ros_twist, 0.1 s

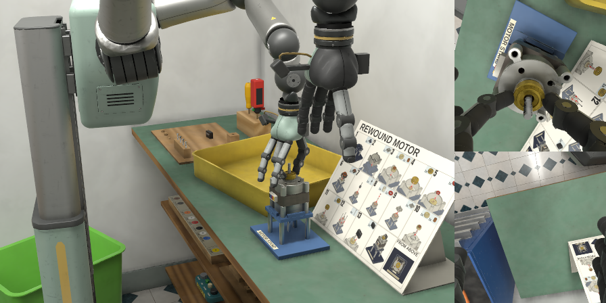R 362 -560 1228, 0 0 -100, 0 100 0, 126, tips 0 -75 145, 23 74 147, 0 74 147, -23 74 147. L 446 -89 991, 0 0 -100, 87 49 0, 27, tips 0 21 145, 23 -77 145, 0 -23 146, -23 -78 145. Base. Camera 13 -1437 1528, 19 93 -32, 98 -21 -3

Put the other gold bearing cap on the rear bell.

right_twist: {linear: {x: 0.000, y: 0.000, z: 0.000}, angular: {x: 0.00, y: 0.00, z: 0.00}}
right_gripper: {position: 0.126}
right_thumb: {thumb_x: 0.000, thumb_y: 0.000, thumb_z: 0.000}
right_index: {index_x: 0.000, index_y: 0.000, index_z: 0.000}
right_middle: {middle_x: 0.000, middle_y: 0.000, middle_z: 0.000}
right_ring: {ring_x: 0.000, ring_y: 0.000, ring_z: 0.000}
left_twist: {linear: {x: 0.000, y: 0.000, z: 0.000}, angular: {x: 0.00, y: 0.00, z: 0.00}}
left_gripper: {position: 0.012}
left_thumb: {thumb_x: 0.000, thumb_y: 0.030, thumb_z: 0.000}
left_index: {index_x: 0.000, index_y: 0.000, index_z: 0.000}
left_middle: {middle_x: 0.000, middle_y: -0.060, middle_z: 0.020}
left_ring: {ring_x: 0.000, ring_y: 0.000, ring_z: 0.000}
cmd_vel: {linear: {x: 0.000, y: 0.000}, angular: {z: 0.00}}
